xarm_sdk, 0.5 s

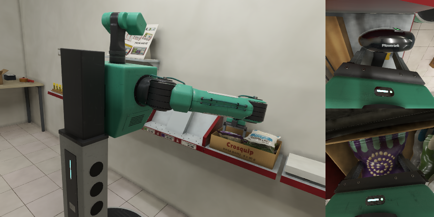R 660 -396 26, -11 0 -99, 3 -100 0, 109. L 573 350 1, -1 0 -100, -99 16 1, 83. Base. Camera -554 -712 496, 78 57 -26, 60 -79 8
right.set_servo_cartesian([660.3, -395.7, 26.0, -179.9, 6.5, 1.7])
right.set_gripper_position(846)
left.set_servo_cartesian([572.6, 350.3, 1.3, 179.3, 0.0, -99.4])
left.set_gripper_position(639)
base.move(0.0, 0.0, 0.0)

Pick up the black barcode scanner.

right.set_servo_cartesian([659.2, -395.7, 17.4, -180.0, 6.4, 2.2])
right.set_gripper_position(768)
left.set_servo_cartesian([572.7, 349.4, -2.5, 179.8, 0.1, -99.4])
left.set_gripper_position(330)
